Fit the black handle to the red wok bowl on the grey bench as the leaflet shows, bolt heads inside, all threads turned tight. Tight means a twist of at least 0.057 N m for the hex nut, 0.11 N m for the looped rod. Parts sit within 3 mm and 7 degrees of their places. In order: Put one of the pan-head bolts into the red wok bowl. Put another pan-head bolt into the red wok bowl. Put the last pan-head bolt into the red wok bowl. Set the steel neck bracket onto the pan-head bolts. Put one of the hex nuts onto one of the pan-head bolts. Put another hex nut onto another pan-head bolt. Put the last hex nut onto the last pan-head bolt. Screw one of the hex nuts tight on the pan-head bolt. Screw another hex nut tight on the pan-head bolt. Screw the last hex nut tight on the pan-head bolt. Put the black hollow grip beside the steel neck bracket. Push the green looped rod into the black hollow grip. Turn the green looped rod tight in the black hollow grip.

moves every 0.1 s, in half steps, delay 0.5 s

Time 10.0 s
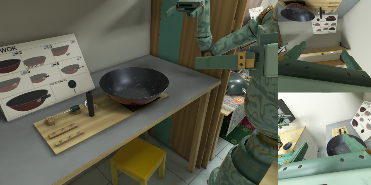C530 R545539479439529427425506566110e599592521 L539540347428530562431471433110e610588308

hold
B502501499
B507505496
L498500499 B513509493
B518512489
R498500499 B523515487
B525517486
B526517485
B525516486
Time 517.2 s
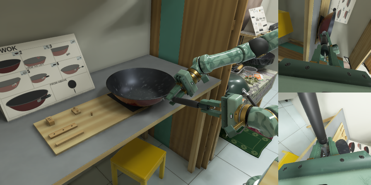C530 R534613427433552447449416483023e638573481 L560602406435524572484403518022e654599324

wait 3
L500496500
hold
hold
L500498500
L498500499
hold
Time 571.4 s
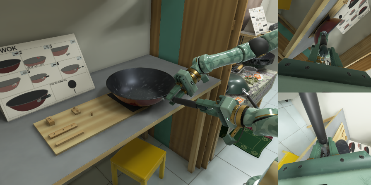C530 R534613427433552447449416483023e638573481 L558603406437523574443421476033e613553306

L502500501577472414500
L502500501577472414500
L502498501578472412500
L501498498575472413500
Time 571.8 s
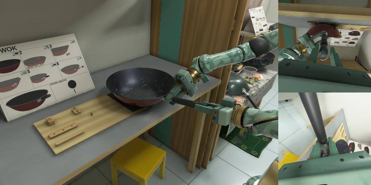C530 R534613427433552447449416483023e638573481 L558603406437523574423485439033e619561304

L502500501575472413500
L502500501577472414500
L500500500577472414500
L500500500577474414500
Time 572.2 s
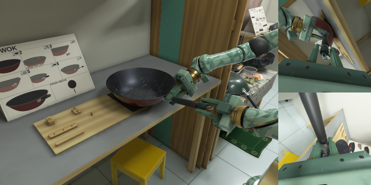C530 R534613427433552447449416483023e638573481 L558603406437523574461573444033e625570304

L502500501575474413500
L502500501575472413500
L502498501575472413500
L502498501575472413500
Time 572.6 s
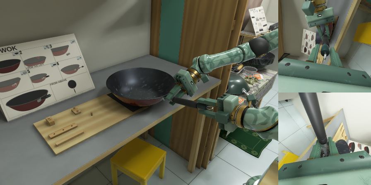C530 R534613427433552447449416483023e638573481 L558603406437523574520597487033e631576305

L500500500575472413500e519522515
L500500500577474414500
L502498501577472414500
L502500501575472413500
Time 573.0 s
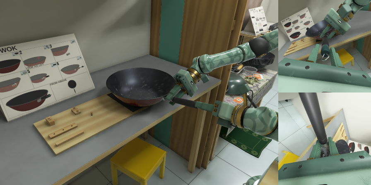C530 R534613427433552447449416483023e638573481 L558603406437523574571555544033e636582307

L502500501576472411500
L500500500577472414500
L502498501577472414500
L502500501575472413500
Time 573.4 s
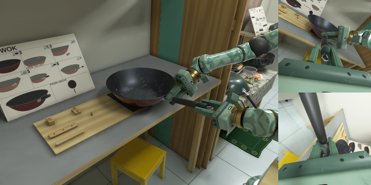C530 R534613427433552447449416483023e638573481 L558603406437523574564462567033e640587311

L500500500570474419500
L500500500545484449500
L500498500516494482500
hold
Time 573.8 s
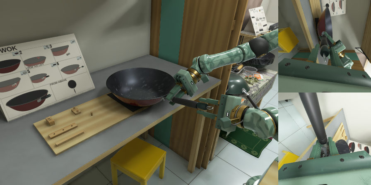C530 R534613427433552447449416483023e638573481 L558603406437523574506406534033e647595318

hold
hold
L502500501499500502483
hold
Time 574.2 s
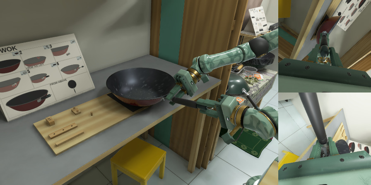C530 R534613427433552447449416483023e638573481 L558603406437523574458410492033e653600327

hold
hold
L500498500495502506500
L500498500467512537493
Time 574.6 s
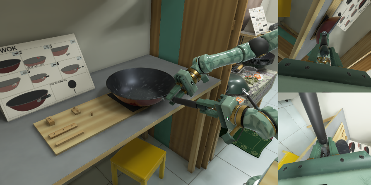C530 R534613427433552447449416483023e638573481 L558603406437523574458410492033e653600328

L500498500440522570504
L500500500426528585500
L500498500428526582500
L500500500444520563500
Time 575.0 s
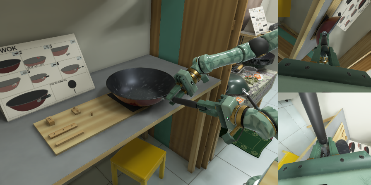C530 R534613427433552447449416483023e638573481 L558603406437523574459409493022e654601328

L500500500464514542500
L501500498473510531500
L500498500474508527500
L500498500474508527500
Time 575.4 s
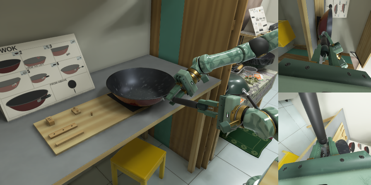C530 R534613427433552447449416483023e638573481 L558603406437523574510408537022e649596320

L500500500472510533500
L500500500453516555500
L500500500433524576500
L500498500426526585500
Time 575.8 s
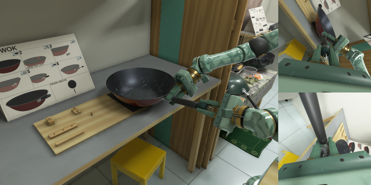C530 R534613427433552447449416483023e638573481 L558603406437523574541429557022e644592315

L498500499423526586500
L498500499423526586500
L498500499422526588500
L498500499424526589500
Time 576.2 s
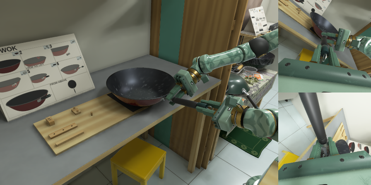C530 R534613427433552447449416483023e638573481 L558603406437523574566467567022e642589312

L498498499427524583500
L498498499444518563500
L498498499464512542500
L500498500474508532500
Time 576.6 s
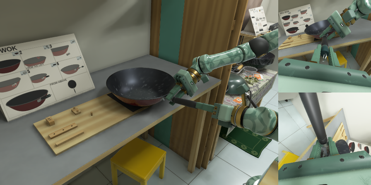C530 R534613427433552448449416483023e638573481 L558603406437523574573550546022e636583308

L500498500475508530500
L500498500476508528500
L500498500473510533500
L500498500454516553500
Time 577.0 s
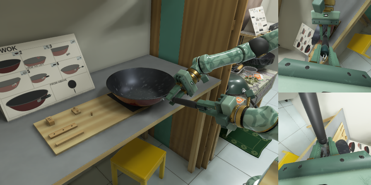C530 R534613427433552447448416483023e638573481 L558603406437524574536593501022e632578306

L500496500435522576500
L498498499428526586500
L500498500425526587500
L500498500424526589500
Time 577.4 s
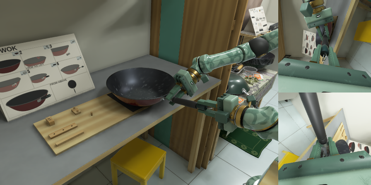C530 R534613427433552447448416483023e638573481 L558603406437523574514597481022e630576305

L500498500425526587500
L498496499423526586500e463454501
L498496499422526588500
L498498499422526588500
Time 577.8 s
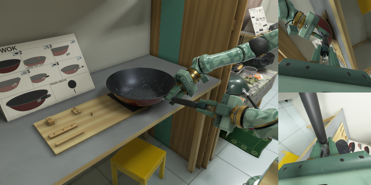C530 R534613427433552447448416483023e638573481 L558603406437523574458570442022e626571304

L500498500424526589500
L500498500424526589500
L498496499429524583500e472460515
L498496499455514551500
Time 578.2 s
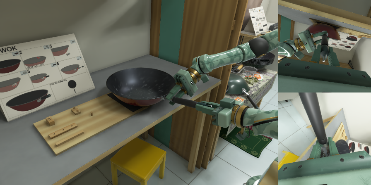C530 R534613427433552447448416483023e638573481 L558603406437523574423491437022e620563304

L500496500484504518511
L500498500
hold
hold
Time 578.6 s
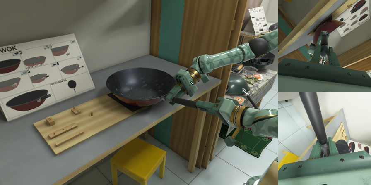C530 R534613427433552447448416483023e638573481 L558603406438523575440425473022e614555305

L502500501506496492500
L502500501533488463500
L502500501561478431500
L501500498574474415500
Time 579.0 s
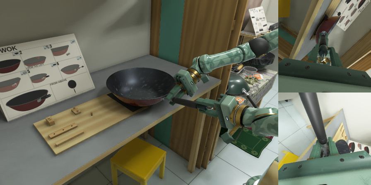C530 R534613427433552447449416483023e638573481 L558603406437524574458409493033e611551307

L501498498578472412500
L500500500577472414500
L502500501577472414500
L502500501577474414500
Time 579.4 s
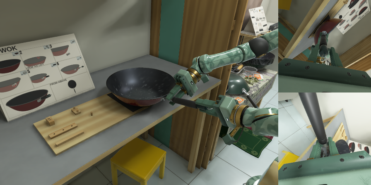C530 R534613427433552447449416483023e638573481 L558603406437523574443421476033e612553306

L503498499577474414500
L503498499575472413500
L502498501575472413500
L500500500578472412500
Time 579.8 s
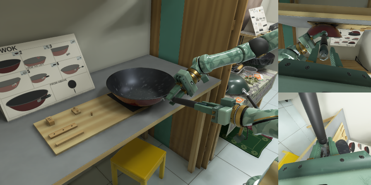C530 R534613427433552447449416483023e638573481 L558603406437523574423496436033e618561304

L500500500577472414500
L500500500574474415500
L502500501575474413500
L502500501578472412500
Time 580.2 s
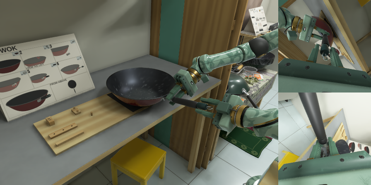C530 R534613427433552447449416483023e638573481 L558603406437524574461573444033e625569304

L502498501577472414500
L500500500575472413500
L500500500575472413500
L502500501575472413500
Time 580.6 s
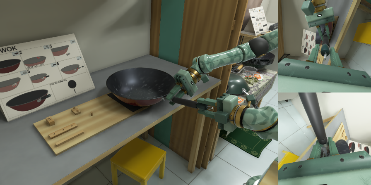C530 R534613427433552447448416483023e638573481 L558603406437523574528596494033e630576305

L502498501575474413500
L502498501575474413500
L502500501575472413500e526526520
L502500501575472413500
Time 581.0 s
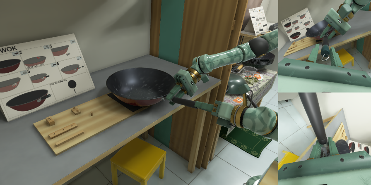C530 R534613427433552447448416483023e638573481 L558603406437523574574546549033e635582308

L500498500577472414500
L500500500577472414500
L502500501573474417500
L502500501554480436500
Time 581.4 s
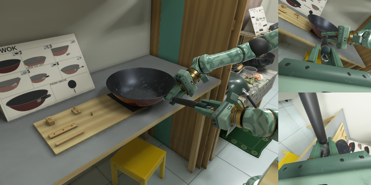C530 R534613427433552447448416483023e638573481 L558603406437523574569472567033e640588311

L500500500536486458500
L500498500527490471500
L502500501524490472500
L502498501524490472500
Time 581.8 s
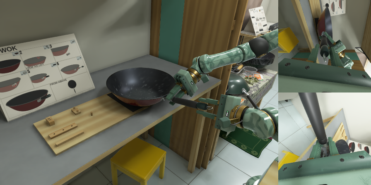C530 R534613427433552447448416483023e638573481 L558603406437523574506406535033e647594318

L500498500523492474500
L500498500515496485500
L500500500505498494500
hold
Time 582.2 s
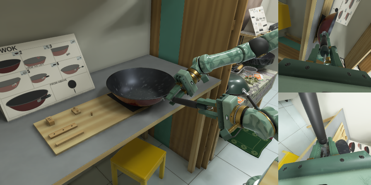C530 R534613427433552447448416483023e638573481 L558603406437523574473404507033e651598324

hold
R502498501500500500519
hold
L503500499
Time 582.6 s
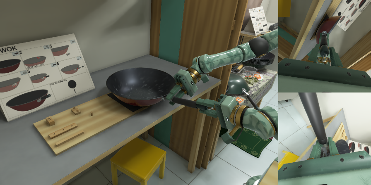C530 R534613427433552447448416483023e638573481 L558603406437523574458410492033e653600327

hold
R501500498
R503498495
R506496492
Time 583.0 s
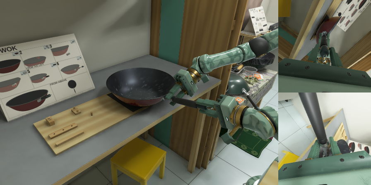C530 R534613427433552447448416483042e638573481 L558603406437523574458410492033e653600327

R514494487
R519494481
R524490472
R527488467 L500498500500500500483
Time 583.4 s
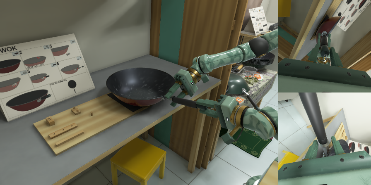C530 R535613427433552447448416483042e638573481 L558603406437523574458410492033e653600327

R526490468
R522494475 L500500500
R516494483
R510496489 L500500500500500500493
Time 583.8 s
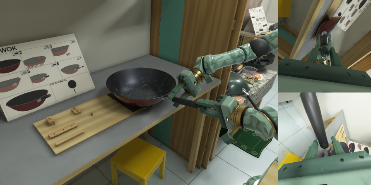C530 R538612423433552447448416483042e639574482 L558603406437523574458410492033e653600327

L500500500500500500504
R501498498
hold
hold
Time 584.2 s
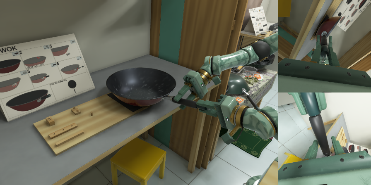C530 R543610417433552447449416483042e642578482 L558603406437523574458410492022e653600327

hold
hold
R502500501500500500492
hold
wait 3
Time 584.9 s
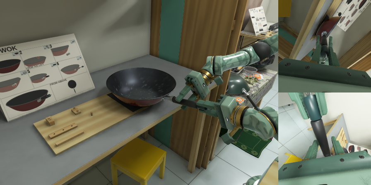C530 R543610416433552447448416483042e642578482 L558603406437523574458410492022e653600327

hold
R500498500500500500486
hold
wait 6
R500500500500500500496
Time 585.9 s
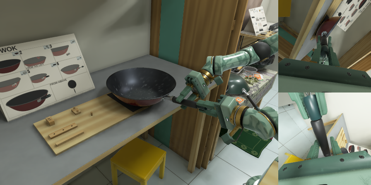C530 R543610416433552447448416483034e643578482 L558603406437523574458410492022e653600327

hold
hold
R502498501
R501498503
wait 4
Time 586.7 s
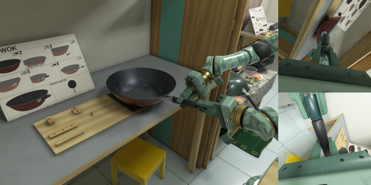C530 R543610416433552447448416483023e642578482 L558603406437523574458410492022e653600327

L502498501495502506500
L500498500469512538500
L500498500440522570500
L500500500426526585500
L500500500427526583500
L500500500444520563500
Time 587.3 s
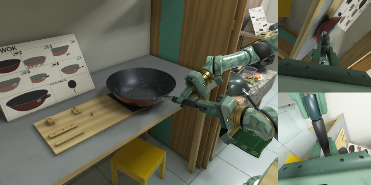C530 R543610416433552447448416483023e642578482 L558603406437523574458410492022e653600327

L500500500462514541500
L500500500473510531500
L500500500473510529500
L500500500473508529500
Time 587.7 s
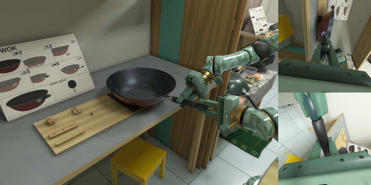C530 R543610416433552447448416483023e643578482 L558603406437523574501405530022e648596320

L500500500472510533500
L500500500454516553500
L500500500438522571500
L500500500446518560500
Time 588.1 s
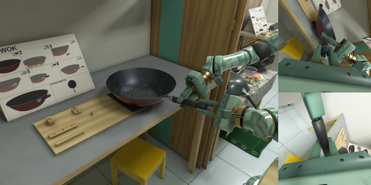C530 R543610416433552447448416483023e642578482 L558603406437523574539427556022e644592315

L500500500463512540500
L500500500473508531500
L500500500473508529500
L498500499473508529500
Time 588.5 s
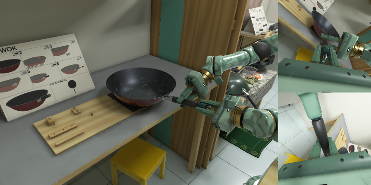C530 R543610417433552447448416483023e643578482 L558603406437523574562458566022e641589312

L498500499472510533500
L498500499454516553500
L500500500438520571500
L500498500445518561500
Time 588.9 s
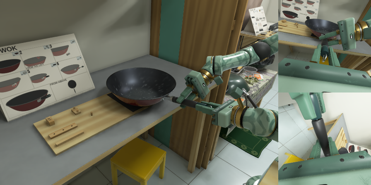C530 R543610417433552447448416483023e643578482 L558603406437523574577504564022e638585310

L500498500465512540500
L500500500474508532500
L500500500475508530500
L500498500475508530500
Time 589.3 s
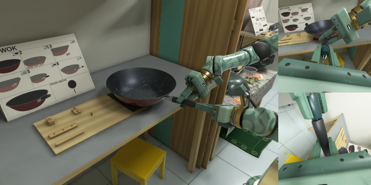C530 R543610416433552447448416483023e643578482 L558603406437523575576542551022e635582308

L500498500472508533500
L500498500454514553500
L498498499438522571500
L500498500447518562500
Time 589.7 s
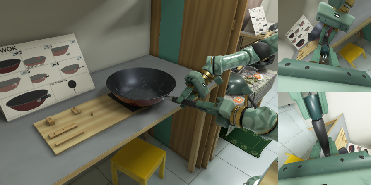C530 R543610416433552447448416483023e643578482 L558603406437523574557579524022e633580307

L500500500464512542500
L500498500474510532500
L500498500475508530500
L500498500475508530500
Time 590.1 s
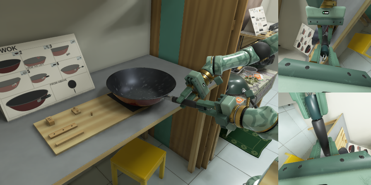C530 R543610417433552447448416483023e643578482 L558603407437524574532595497022e631577306

L500498500472510533500
L500498500454516553500
L500498500435524576500
L500498500426526585500
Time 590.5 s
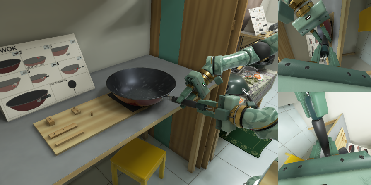C530 R543610417433552447448416483023e642578482 L558603406437523574494594466022e628574305

L500498500422526588500
L500498500422526588500
L500498500422526588500
L500498500422526588500
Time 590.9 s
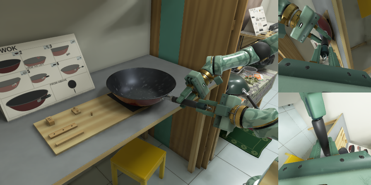C530 R543610417433552447448416483023e642578482 L558603406437523574465576446022e626571304

L500498500422526588500
L500498500425526587500e468458513
L500498500430524581500
L500498500457514552500
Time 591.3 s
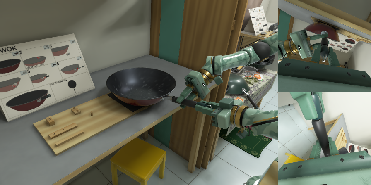C530 R543610417433552447448416483023e643578482 L558603407437523574424502435022e620564304

L500498500485504519511
hold
hold
hold
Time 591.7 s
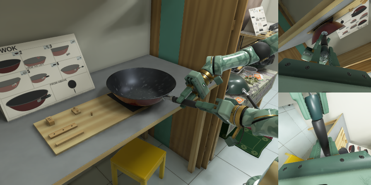C530 R543610417433552447448416483023e643578482 L558604407437523574440425473022e614555306

L502500501505498494500
L502500501531488462500
L500500500560478430500
L501498498574474415500
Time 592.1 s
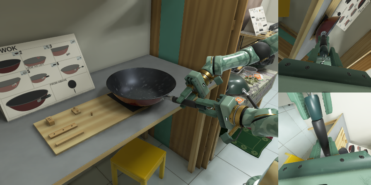C530 R543610417433552447448416483023e642578482 L558603406437523574458409493033e612552307

L501498498577474414500
L503500499578472412500
L502500501578472412500
L502498501578472412500
